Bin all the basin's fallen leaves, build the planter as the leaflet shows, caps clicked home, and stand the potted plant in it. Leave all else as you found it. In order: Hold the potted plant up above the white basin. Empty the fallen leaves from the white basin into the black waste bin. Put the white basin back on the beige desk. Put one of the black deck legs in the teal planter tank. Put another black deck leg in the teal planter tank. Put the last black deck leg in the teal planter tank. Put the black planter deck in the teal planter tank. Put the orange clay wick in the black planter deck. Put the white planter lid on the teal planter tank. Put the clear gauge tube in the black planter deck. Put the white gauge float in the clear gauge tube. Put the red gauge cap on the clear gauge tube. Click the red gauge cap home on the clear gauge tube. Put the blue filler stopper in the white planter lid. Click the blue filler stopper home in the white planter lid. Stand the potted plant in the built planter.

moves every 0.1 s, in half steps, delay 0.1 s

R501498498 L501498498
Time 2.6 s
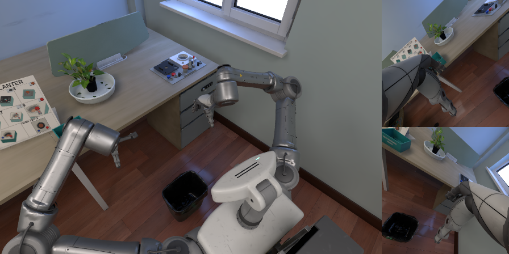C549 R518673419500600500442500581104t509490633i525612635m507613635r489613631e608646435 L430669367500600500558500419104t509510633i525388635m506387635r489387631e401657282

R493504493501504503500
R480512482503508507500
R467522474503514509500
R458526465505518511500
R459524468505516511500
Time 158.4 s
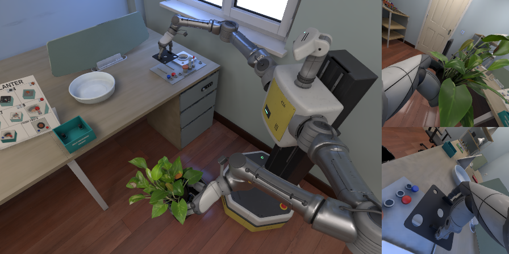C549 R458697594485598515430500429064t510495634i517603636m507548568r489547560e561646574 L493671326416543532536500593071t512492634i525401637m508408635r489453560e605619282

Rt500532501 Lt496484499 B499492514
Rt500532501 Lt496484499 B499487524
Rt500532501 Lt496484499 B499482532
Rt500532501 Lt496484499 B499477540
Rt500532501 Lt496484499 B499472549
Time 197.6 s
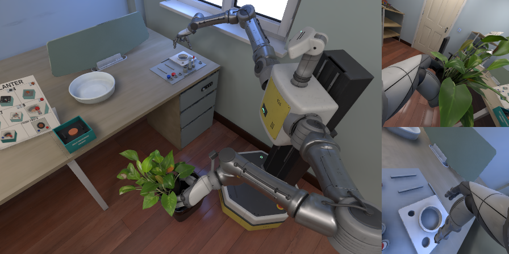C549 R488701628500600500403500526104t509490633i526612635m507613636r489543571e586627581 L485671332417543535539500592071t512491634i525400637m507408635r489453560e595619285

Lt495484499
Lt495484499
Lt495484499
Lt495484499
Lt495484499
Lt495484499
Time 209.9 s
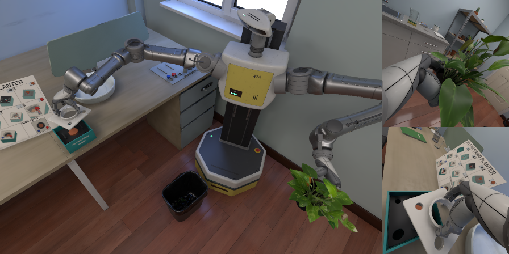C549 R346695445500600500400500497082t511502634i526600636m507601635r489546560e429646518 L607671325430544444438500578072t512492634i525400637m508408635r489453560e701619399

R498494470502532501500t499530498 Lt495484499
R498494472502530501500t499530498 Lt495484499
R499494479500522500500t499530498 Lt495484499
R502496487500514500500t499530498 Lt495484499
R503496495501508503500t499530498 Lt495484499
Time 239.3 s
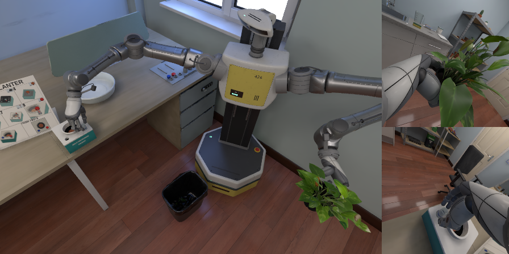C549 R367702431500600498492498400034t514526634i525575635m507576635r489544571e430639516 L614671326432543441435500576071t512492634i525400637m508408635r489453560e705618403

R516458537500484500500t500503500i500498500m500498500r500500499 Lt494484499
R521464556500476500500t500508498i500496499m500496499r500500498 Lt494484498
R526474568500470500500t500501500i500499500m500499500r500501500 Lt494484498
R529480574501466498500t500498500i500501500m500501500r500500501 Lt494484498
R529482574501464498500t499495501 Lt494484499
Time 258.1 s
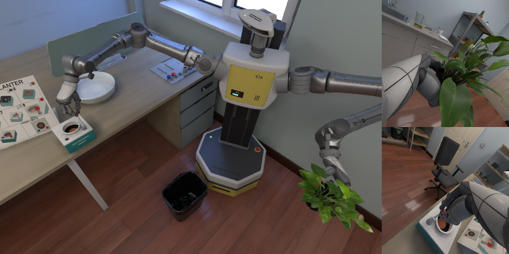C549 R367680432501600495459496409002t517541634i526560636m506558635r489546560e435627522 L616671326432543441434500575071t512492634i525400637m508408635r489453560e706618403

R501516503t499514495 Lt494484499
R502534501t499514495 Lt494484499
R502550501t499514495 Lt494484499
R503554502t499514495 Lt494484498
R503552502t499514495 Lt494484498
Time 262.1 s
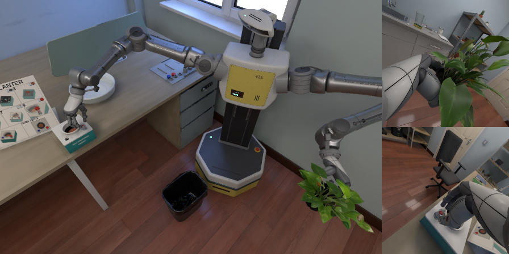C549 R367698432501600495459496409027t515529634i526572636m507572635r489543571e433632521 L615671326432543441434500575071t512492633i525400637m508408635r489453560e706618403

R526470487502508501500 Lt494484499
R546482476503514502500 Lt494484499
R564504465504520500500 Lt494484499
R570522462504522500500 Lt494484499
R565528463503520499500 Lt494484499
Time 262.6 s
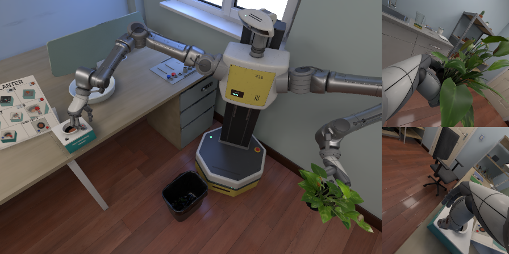C549 R377695426500600498449498414043t514521634i526580636m507581635r489543571e435628523 L616671326432543441434500575071t512492634i525400637m508408635r489453560e706618403

R555524469502518501500 Lt494484498
R537516480502512501500 Lt494484498
R525508489500508500500 Lt494484498
R512502495 Lt494484499
Lt494484499
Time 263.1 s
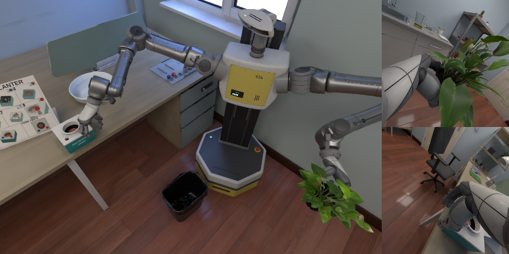C549 R387700420500600500439500421043t514521634i526580636m507581635r489543571e434631522 L616671326432543441434500575071t512492633i525400637m508408635r489453560e706618403

Lt494484499
Lt494484499
Lt494484499
Lt494484499
Lt494484499 B500501498
Lt494484499 B500505491
Lt494484498 B501510481
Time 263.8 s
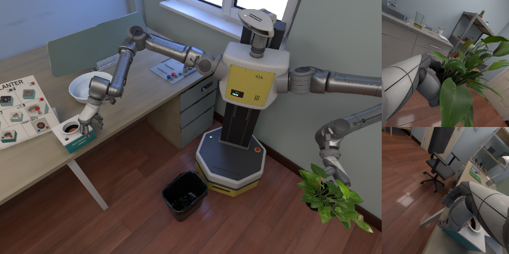C549 R387701420500600500439500421043t514521634i526580636m507581635r489543571e434631522 L615671325432543441434500575071t512492634i525400637m508408635r489453560e706618403

Lt494484498 B502516472
Lt494484498 B503520464
Lt494484499 B503525455
Lt494484499 B504529446
Lt494484499 B504533440
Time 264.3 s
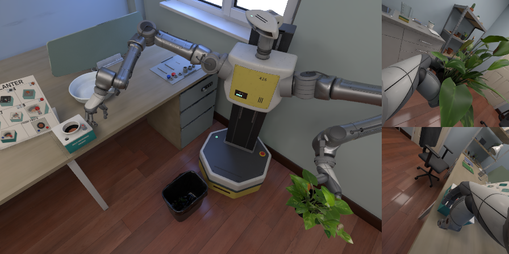C549 R388701442500600500429500429043t514521634i526580636m507581635r489543571e445631535 L602671318425543450445500583071t512492634i525400637m508408635r489453560e703618387

Lt494484499 B505536433
Lt494484499 B506539429
Lt494484499 B507541424
Lt494484499 B507544420
Lt494484499 B507545416
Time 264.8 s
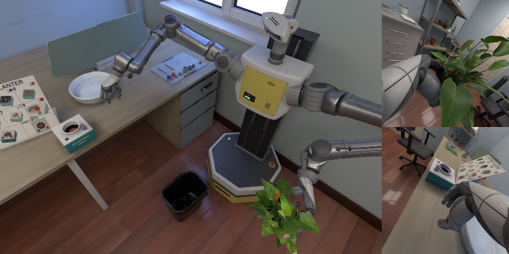C549 R397700484500600500413500450043t514521634i526580636m507581635r489543571e475631559 L572671310415543471468500595071t512492634i525400637m508408635r489453560e688618352

Lt494484498 B507545416
Lt494484498 B507545417
Lt494484498 B507546417
Lt494484499 B507545418
Lt494484499 B507542421
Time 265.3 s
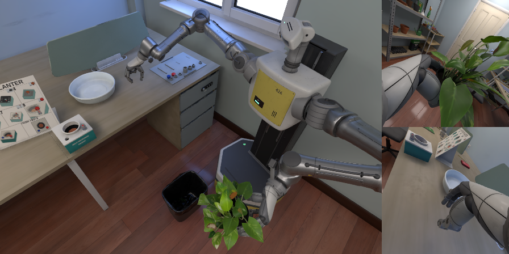C549 R422701529500600500402500478043t514521634i526580636m507581635r489543571e519631577 L536671311410543498498500600071t512492634i525400637m508408635r489453560e659618315

Lt494484499 B506540425
Lt494484499 B506537431
Lt494484499 B505534437
Lt494484499 B504531443
Lt494484499 B503527451
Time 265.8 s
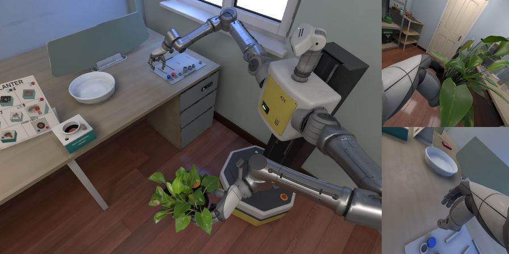C549 R452700560500600500400500504043t514521634i526580636m507581635r489543571e559631581 L507671319412543521524500597071t512492634i525400637m508408635r489453560e626618291

Lt494484498 B503523459
Lt494484498 B502518467
Lt494484498 B501512477
Lt494484499 B501507486
Lt494484499
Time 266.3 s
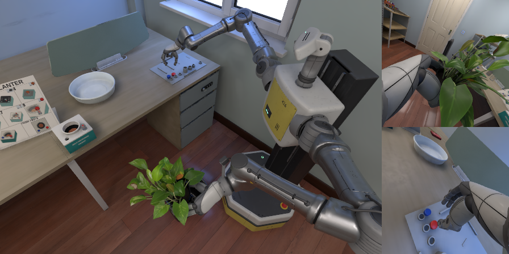C549 R470700572499600500401499517043t514521634i526580636m507581635r489543571e581631579 L494671326416543532535500594071t512492633i525400637m508408635r489453560e606618283

Lt494484499
Lt494484499
Lt494484499
Lt494484499
Lt494484499
Lt494484498
Lt494484498
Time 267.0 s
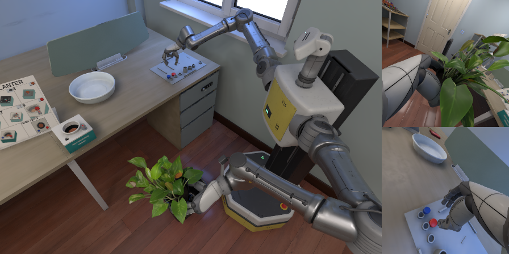C549 R470700572500600500401500517043t514521634i526580636m507581635r489543571e582631579 L493671326416543532536500593071t512492634i525400637m508408635r489453560e604618282

Lt494484498
Lt494484499
Lt494484499
R505510504 Lt494484499
R509526511500502500500 Lt494484499
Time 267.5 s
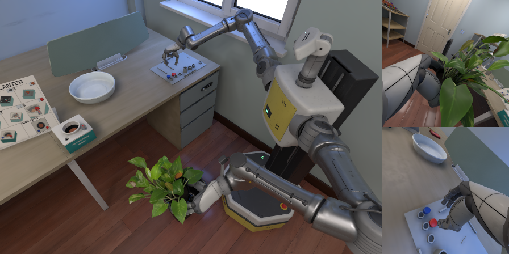C549 R470701572500600500401500517043t514521634i526580636m507581635r489543571e582631579 L493671326416543532536500593071t512492634i525400637m508408635r489453560e605618282

R510534515500504500500 Lt494484499
R509530514500504500500 Lt494484499
R507520507 Lt494484499
Lt494484499
Lt494484498
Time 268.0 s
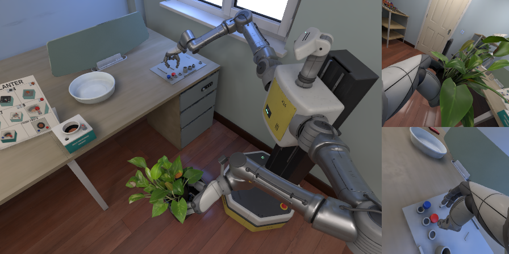C549 R472708575500600500402500519043t514521634i526580636m507581635r489543571e582633579 L493671327416543532536500593071t512492634i525400637m508408635r489453560e605618282

Lt494484498
Lt494484498
Lt494484499
Lt494484499
Lt494484499
Lt494484499
Lt494484499
Lt494484499
R503506501 Lt494484499
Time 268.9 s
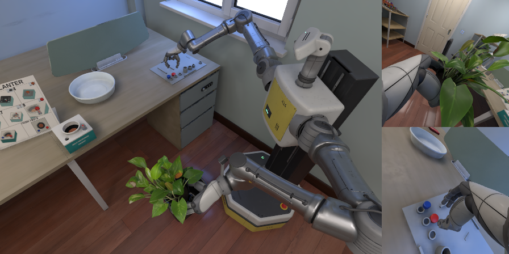C549 R472708575500600500402500519043t514521634i526580636m507581635r489543571e582633579 L493671326416543532536500593071t512492634i525400637m508408635r489453560e605618282

R503520501500502500500 Lt494484498
R501536502 Lt494484498
R501548502500502500500 Lt494484498
R503548501500502500500 Lt494484499
R504540500 Lt494484499
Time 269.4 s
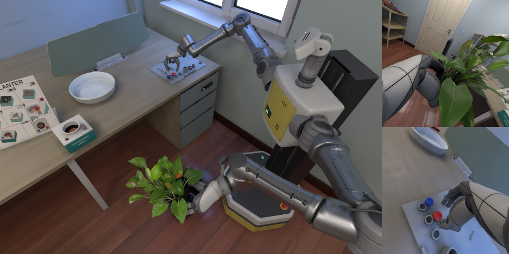C549 R472717576500600500402500521043t514521634i526580636m507581635r489543571e581638580 L493671326416543532536500593071t512492633i525400637m508408635r489453560e605618282

R502528499 Lt494484499
R502522499 Lt494484499
R502512499 Lt494484499
Lt494484499
Lt494484499
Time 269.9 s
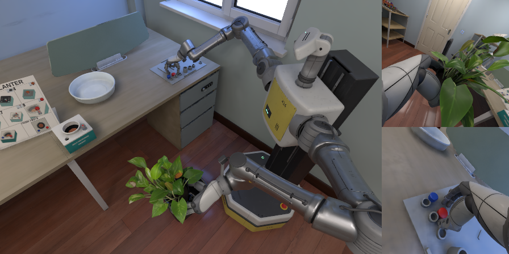C549 R472723576500600500402500521043t514521634i526580636m507581635r489543571e580643581 L493671327416543532536500593071t512492634i525400637m508408635r489453560e605618282

Lt494484499
Rt500502500i500498500 Lt494484498
Rt501505500i500495500m500496500 Lt494484498
Rt501506500i500494500m500495500 Lt494484498
Ri500494500 Lt494484499
Rt501504500i500494500m500495500 Lt494484499
Rt501503500i500494500m500495500 Lt494484499
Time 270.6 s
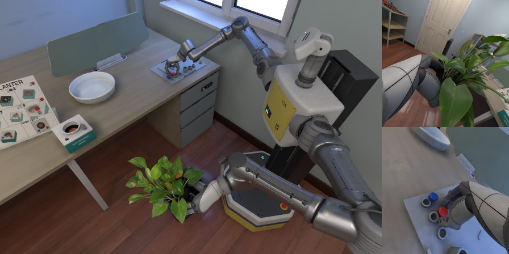C549 R472723576500600500402500521031t515527634i526574636m507576635r489543571e580643581 L493671326416543532536500593071t512492634i525400637m508408635r489453560e605618282

Rt501503500i500494500m500495500 Lt494484499
Rt501504500i500494499m500495500 Lt494484499
Rt500499500i500499499m500495500 Lt494484499
Rm500495500 Lt494484499
Rm500495500 Lt494484498
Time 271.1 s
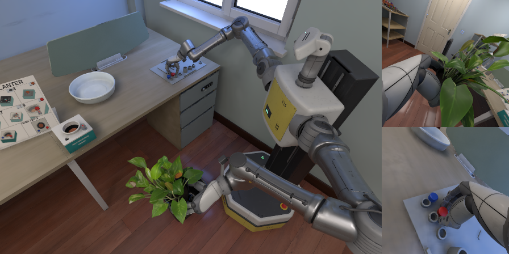C549 R472723576500600500402500521025t515528634i526569635m507568635r489543571e580643581 L493671326416543532536500593071t512492634i525400637m508408635r489453560e605618282

Rt501508498i499496499m500499499 Lt494484498
Rt502517497i499493499m499497498r500500497 Lt494484498
Rt502516497 Lt494484499
Rt501515496i499492498m499494497r500500497 Lt494484499
Rt501514496i498491497r500500497 Lt494484499
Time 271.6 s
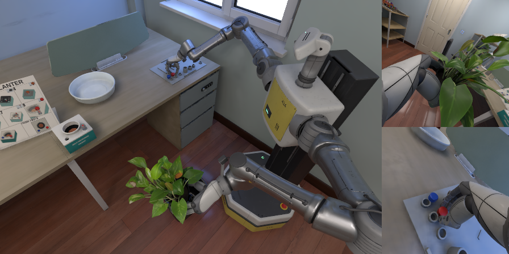C549 R472723576500600500402500521022t515530634i526569636m506568635r489543569e580643581 L493671326416543532536500593071t512492634i525400637m508408635r489453560e605618282

Rt501514496r500500497 Lt494484499
Rt501515496r500500497 Lt494484499
Rt501515496r500501497 Lt494484499
Rt501515496r500501497 Lt494484499
R503486501t501515496r500501497 Lt494484499
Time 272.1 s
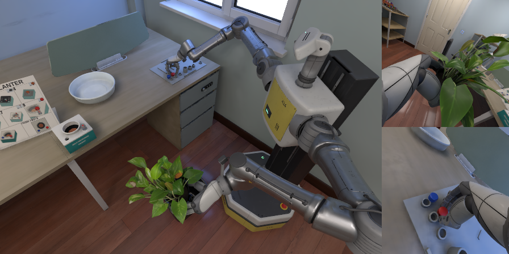C549 R472723576500600500402500521021t515530634i526568635m506567635r489544564e580643581 L493671326416543532536500593071t512492634i525400637m508408635r489453560e605618282

R503472501t501515496r500501497 Lt494484498
R502450499t500515496 Lt494484498
R503432498t500515496r500501499 Lt494484498
R503420498t500515496r500502499 Lt494484499
R502414499t500515496 Lt494484499
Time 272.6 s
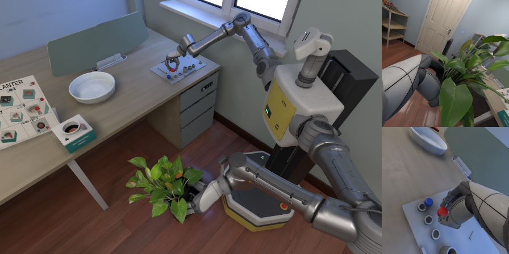C549 R472712576500600500402500521021t515530634i526568635m506567634r489545561e581637580 L493671327416543532536500593071t512492633i525400637m508408635r489453560e605618282

R502418499t500516496i499491497 Lt494484499
R502428499t500516495 Lt494484499
R502446499t500516495 Lt494484499
R503462501t500516495 Lt494484499
R503480501t500516496i498490497 Lt494484499
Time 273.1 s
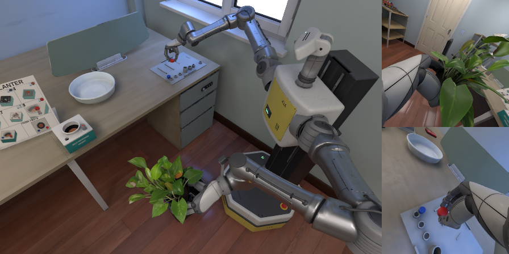C549 R471694576500600500402500521021t515530634i526568635m506567634r489547560e584628578 L493671326416543532536500593071t512492634i525400637m508408635r489453560e604618282

Rt500517496m500494498 Lt494484498
Rt500517495 Lt494484498
Rt500517495 Lt494484498
Rt500517495 Lt494484499
Rt499517495 Lt494484499 B500498503
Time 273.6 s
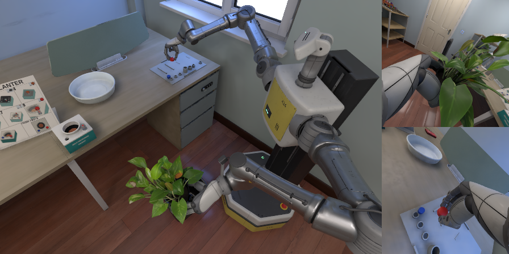C549 R472693576500600500402500521021t515531634i526568635m506567635r489547560e584627578 L493671327416543532536500593071t512492633i525400637m508408635r489453560e604618282

Rt499517495 Lt494484499 B500494510
Rt499517495 Lt494484499 B499488520
Rt499517495 Lt494484499 B499483530
Rt499517495 Lt494484499 B499477539
R503498501t499517495 Lt494484499 B500472548
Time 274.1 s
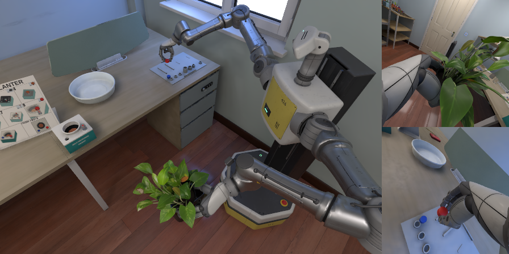C549 R462693570500600500401500514021t515531634i526568635m506567635r489547560e576627580 L500671323414543527529500596071t512492634i525400637m508408635r489453560e612618285

Rt499517495 Lt494484498 B500467556
Rt499517495i498489497 Lt494484498 B500464563
Rt499517495 Lt494484498 B499460568
Rt499516495 Lt494484499 B500457574
Rt498516496 Lt494484499 B500455578
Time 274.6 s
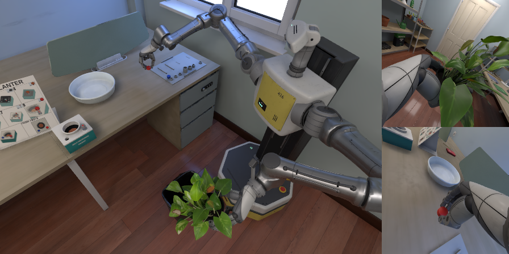C549 R432693547500600500400500492021t515531634i526568635m506567635r489547560e543627582 L524671314410543507508500600071t512492633i525400637m508408635r489453560e640618301

Rt498517496 Lt494484499 B501453582
Rt498517495 Lt494484499 B501452583
Rt498517495 Lt494484499 B501451584
Rt498517495 Lt494484499 B500452583
Rt498517495 Lt494484499 B500452582
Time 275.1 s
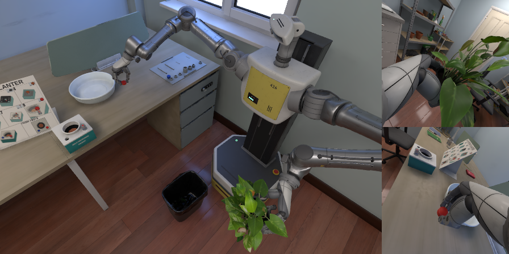C549 R401693506500600500407500463021t515530634i526568635m506567635r489547560e498627572 L558671311412543480478500597071t512492634i525400637m508408635r489453560e672618333

Rt498517495 Lt494484499 B500454579
Rt498517495 Lt494484498 B500456576
Rt498517495 Lt494484498 B500460570
Rt498517495 Lt494484498 B500463564
Rt498517495 Lt494484499 B500467557
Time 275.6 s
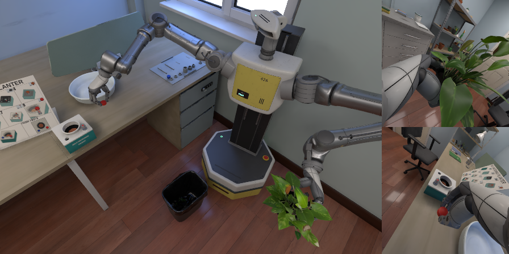C549 R385693462500600500421500439021t515530634i526568635m506567635r489547560e458627552 L589671318421543457452500588071t512492634i525400637m508408635r489453560e694618371

Rt497517495 Lt494484499 B500472549
Rt497517495 Lt494484499 B499476541
Rt497517495 Lt494484499 B499482532
Rt497517495 Lt494484499 B499487522
Rt497517495 Lt494484499 B500493512
